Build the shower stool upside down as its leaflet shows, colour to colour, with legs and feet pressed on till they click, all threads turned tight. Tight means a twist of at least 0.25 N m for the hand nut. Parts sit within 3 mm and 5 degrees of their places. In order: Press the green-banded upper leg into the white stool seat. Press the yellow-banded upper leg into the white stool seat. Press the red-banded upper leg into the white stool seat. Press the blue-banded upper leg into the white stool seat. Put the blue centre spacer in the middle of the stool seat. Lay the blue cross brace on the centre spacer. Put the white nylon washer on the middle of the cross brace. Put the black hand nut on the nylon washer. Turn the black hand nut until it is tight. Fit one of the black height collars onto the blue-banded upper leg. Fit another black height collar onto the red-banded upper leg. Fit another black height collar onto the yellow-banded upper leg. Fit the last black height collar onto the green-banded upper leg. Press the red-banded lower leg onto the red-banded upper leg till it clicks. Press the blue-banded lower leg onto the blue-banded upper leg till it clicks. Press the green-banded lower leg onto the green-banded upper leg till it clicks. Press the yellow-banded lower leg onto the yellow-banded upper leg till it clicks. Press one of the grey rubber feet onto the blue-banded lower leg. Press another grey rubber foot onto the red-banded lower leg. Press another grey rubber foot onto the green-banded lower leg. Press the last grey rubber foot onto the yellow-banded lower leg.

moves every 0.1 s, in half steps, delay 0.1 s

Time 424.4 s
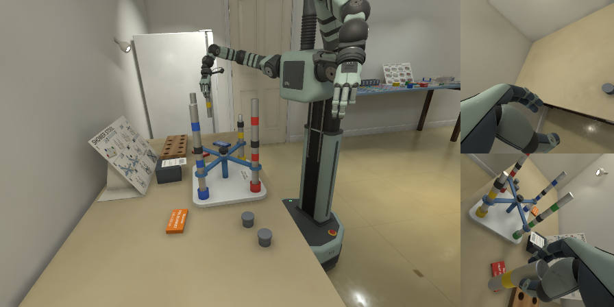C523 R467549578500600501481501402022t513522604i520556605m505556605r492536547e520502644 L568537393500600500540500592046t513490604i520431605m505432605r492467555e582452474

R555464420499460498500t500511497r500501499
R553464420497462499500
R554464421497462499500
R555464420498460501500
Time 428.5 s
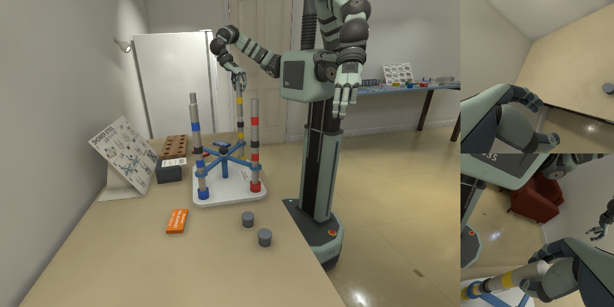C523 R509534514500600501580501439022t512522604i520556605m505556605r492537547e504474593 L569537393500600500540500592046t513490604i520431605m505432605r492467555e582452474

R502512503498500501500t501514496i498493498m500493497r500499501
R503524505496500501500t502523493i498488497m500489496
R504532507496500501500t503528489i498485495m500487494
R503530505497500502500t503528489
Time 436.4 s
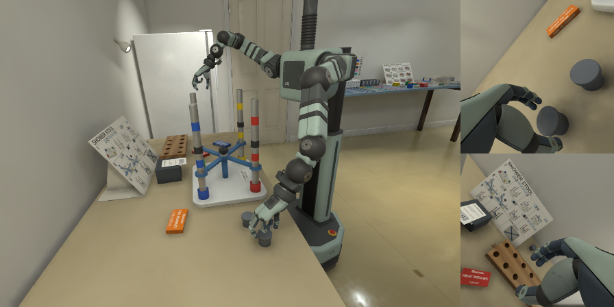C523 R461537565501600499402500480042t513512604i520566605m505567605r492534555e515481628 L522621383501600500592499539057t513495604i520426605m506426605r492467555e567523432

L501524502t500493500i500506500m500505500
L503508501t500490500i500509500m500509500
L501498502t500489500i500511500m500510500
L501498502500498500500t500489500i500511500m500511500
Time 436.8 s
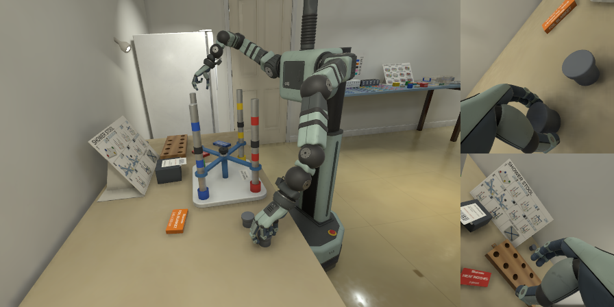C523 R461537565501600499402501480042t513512604i520566605m505567605r492534555e515481628 L522626383500600500592499539043t513488604i520433605m506432605r492467555e568529432

Lt500490500i500511500m500511500
Lt500499500i499500500m500500499
Lt501495499i499500499m500501499r500499498
L504498502t501490498i499502499m500502498r500500497
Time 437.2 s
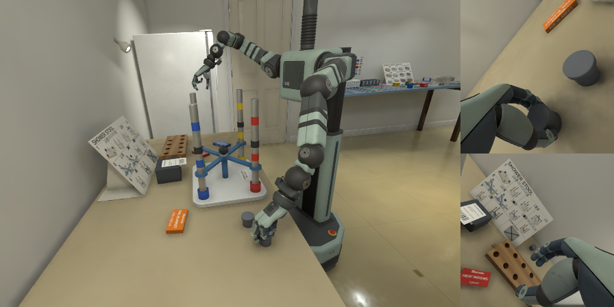C523 R461537565501600499402500480042t513512604i520566605m505567605r492534555e515481628 L522626383501600500592499540033t513484605i520439606m506438605r492467555e568529432

hold
Lt500490498i500507499m499507499r500500498
Lr500500498
L501496502r500500498
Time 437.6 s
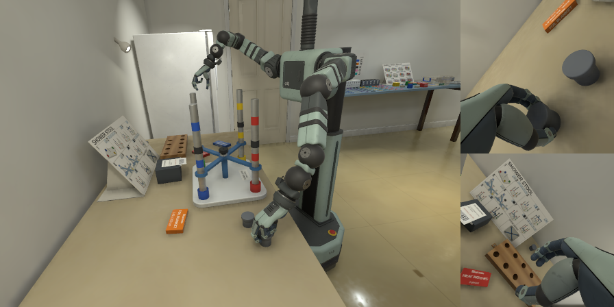C523 R461537565501600499402501480042t513512604i520566605m505567605r492534555e515481628 L522626383501600500592499540030t513481604i520439605m505438605r492466552e568529432

L501490502t501490498i499506499m500506498r500500498
L501482502
L501482502r500500498
L501482502500502500500
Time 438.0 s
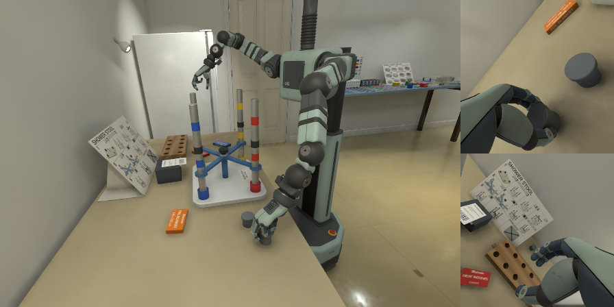C523 R461537565501600499402501480042t513512604i520566605m505567605r492534555e515481628 L522624383500600500592499540029t513481604i520440605m505439605r492466550e567527432

L499464506
L493440512500504500500m500505499r500499499
L479416526500506500500
L466406539500510500500e469420530
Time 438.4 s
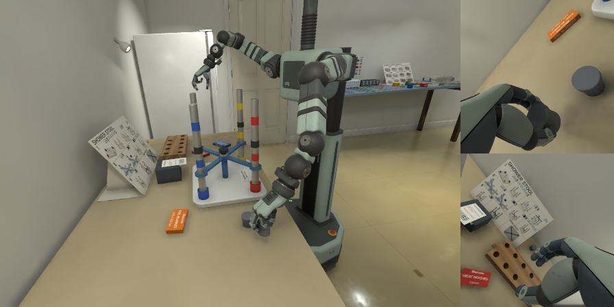C523 R461537565501600499402500480042t513512604i520566605m505567605r492534555e515481628 L521615384500600500593500538029t513481604i520440605m505439605r492466548e566519433

L455400549500512500500
L456402550500514500500t500490498r500499499
L455400551500514500500
L456400550500514500500
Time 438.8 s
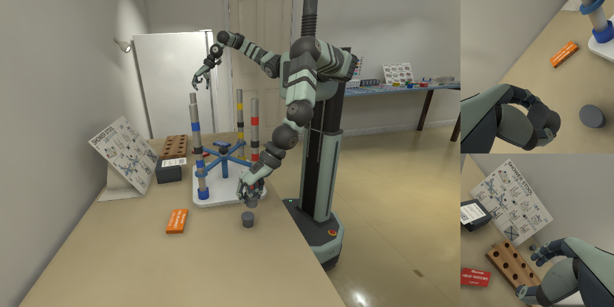C523 R461537565501600499402501480042t513512604i520566605m505567605r492534555e515481628 L511595394500600500596500529029t513481604i520440605m505439605r492465548e560502440

L456404550500512500500
L455404549502512499500
L455404549502514499500
L457402547500514500500
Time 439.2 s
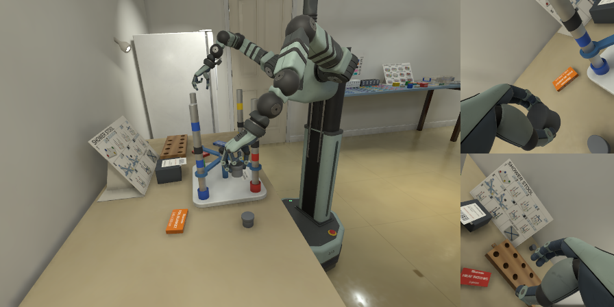C523 R461537565501600499402501480042t513512604i520566605m505567605r492534555e515481628 L502575404500600500598500521029t512481604i520440605m505439605r492464547e558487450

L455400549501514502500
L456402550501514502500
R503498501 L456404550500514500500
L455402549500512500500
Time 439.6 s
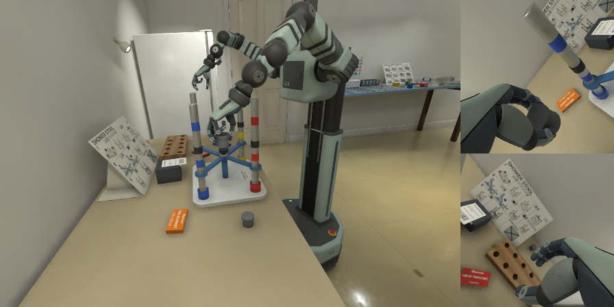C523 R461537565501600499402501480042t513512604i520566605m505567605r492534555e515481628 L492555414500600500599500510029t512481604i520440605m505439605r492464547e559477457

L454402550500512500500
L455404549500514500500
L453410552501516502500
L449414557501516502500
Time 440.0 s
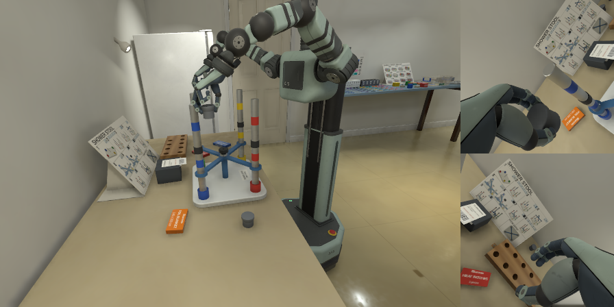C523 R461537565501600499402501480042t513512604i520566605m505567605r492534555e515481628 L482535425500600500600500501029t512481604i520440605m505439605r492464547e561472462

L445428562500516500500
L445444562500516500500
L462484544501512502500
L481520522503506501500
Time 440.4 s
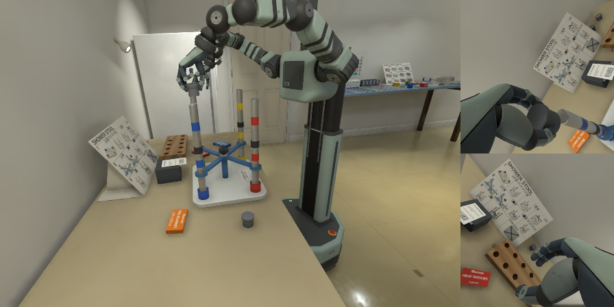C523 R461537565501600499402500480042t513512604i520566605m505567605r492534555e515481628 L470521437500600500599500489029t512481604i520440605m505439605r492464547e559474462

L497526507
hold
hold
hold
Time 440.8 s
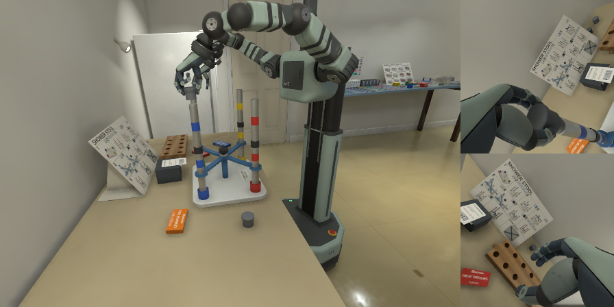C523 R461537565501600499402501480042t513512604i520566605m505567605r492534555e515481628 L469525439500600501599500488029t512481604i520440605m505439605r492464547e557477462

hold
hold
L504502499
L506502498
hold
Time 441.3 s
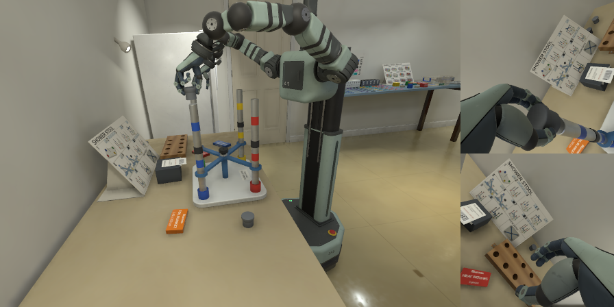C523 R461537565501600499402501480042t513512604i520566605m505567605r492534555e515481628 L469525439500600501599500488029t512481604i520440605m505439605r492464547e557477462

hold
hold
L504500499498500501500
L506504501
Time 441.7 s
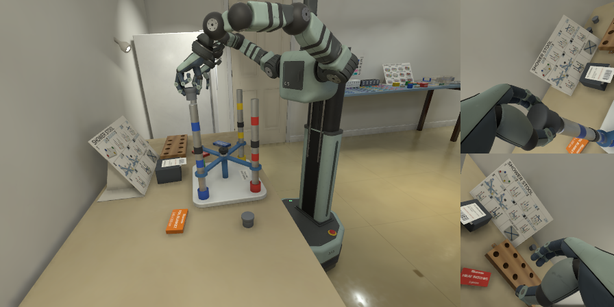C523 R461537565501600499402501480042t513512604i520566605m505567605r492534555e515481628 L469526439500600501599500488029t512481604i520440605m505439605r492464547e557477462

L507508503
L508508502
L507508500
L504508499
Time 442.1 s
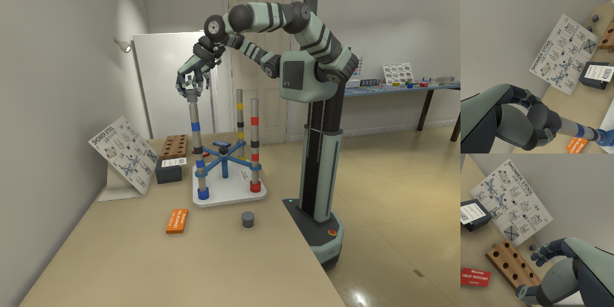C523 R461537565501600499402501480042t513512604i520566605m505567605r492534555e515481628 L470527439500600500599500488029t512481604i520440605m505439605r492464547e557476463

L504512499
L504512499
L506510501
L504508502
